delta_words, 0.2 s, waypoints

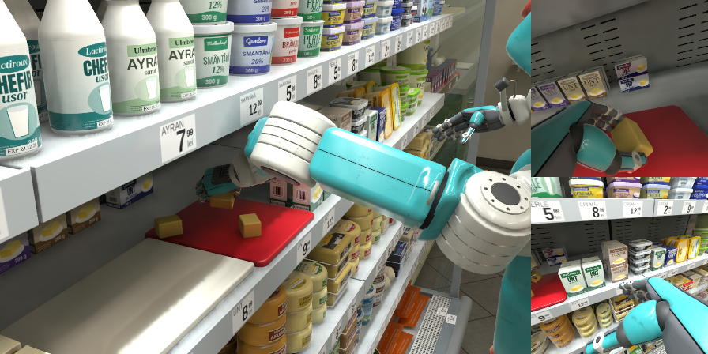R 325 271 961, -78 57 -26, -31 1 95, 63, tips 10 -8 81, 14 69 82, 3 70 83, -8 70 80, -19 69 68. L -80 354 908, -5 76 65, 99 13 -8, 35, tips 9 -4 82, 14 -48 83, 3 -49 82, -8 -50 80, -18 -55 72. Camera 421, 0 34 94, 100 0 0

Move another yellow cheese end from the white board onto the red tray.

R tipaway 0 L right 31 down 3 away 27 cw 8 close 15t501482498i500511497m500505498r499502500
